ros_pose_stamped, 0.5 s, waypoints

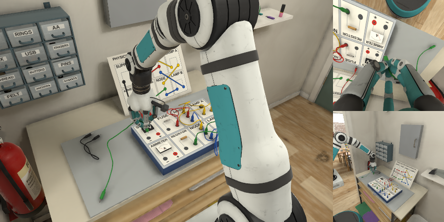R 581 -30 202, 0 -1 -100, 54 84 -1, 3, tips 0 -9 147, 12 -4 148, 5 7 147, -6 9 147, -9 -3 147. Base. Camera -34 255 811, 66 -41 -63, -52 -85 1
pose: {position: {x: 0.5807, y: -0.0297, z: 0.2023}, orientation: {x: 0.279, y: 0.960, z: -0.004, w: 0.001}}
gripper: {position: 0.0031}
thumb: {thumb_x: 0.0000, thumb_y: -0.0087, thumb_z: 0.1471}
index: {index_x: 0.0122, index_y: -0.0039, index_z: 0.1484}
middle: {middle_x: 0.0054, middle_y: 0.0072, middle_z: 0.1470}
ring: {ring_x: -0.0059, ring_y: 0.0091, ring_z: 0.1475}
little: {little_x: -0.0093, little_y: -0.0033, little_z: 0.1473}
base: {forward: 0.0000, left: 0.0000, turn_left: 0.000}

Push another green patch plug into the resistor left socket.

pose: {position: {x: 0.5229, y: -0.1464, z: 0.1940}, orientation: {x: 0.382, y: 0.924, z: -0.002, w: 0.000}}
gripper: {position: 0.0003}
thumb: {thumb_x: 0.0000, thumb_y: -0.0069, thumb_z: 0.1460}
index: {index_x: 0.0059, index_y: -0.0020, index_z: 0.1449}
middle: {middle_x: 0.0039, middle_y: 0.0047, middle_z: 0.1457}
ring: {ring_x: -0.0032, ring_y: 0.0044, ring_z: 0.1449}
little: {little_x: -0.0054, little_y: -0.0018, little_z: 0.1452}
